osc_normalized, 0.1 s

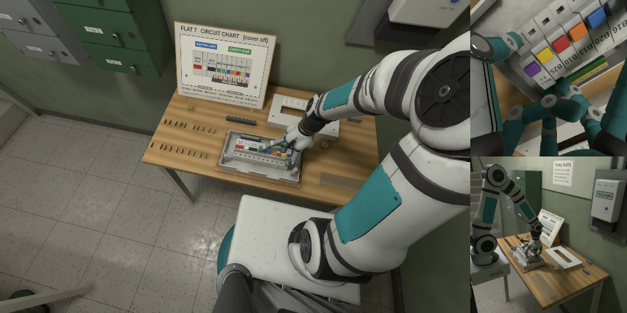R 408 78 75, -1 13 -99, 100 2 -1, 45, tips 0 -60 147, 111 -36 130, 9 13 148, -9 15 148, 20 7 93. Base. Camera 2 201 760, 43 10 -90, 23 -97 0

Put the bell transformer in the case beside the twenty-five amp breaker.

[0.007, 0.004, 0.030, -0.008, -0.092, -0.014, 0.50, 0.000, 0.000, 0.000, 0.000, 0.000, 0.000, 0.000, 0.000, 0.000, 0.002, -0.015, -0.007, 0.000, 0.000, 0.000, 0.000, 0.000, 0.000]
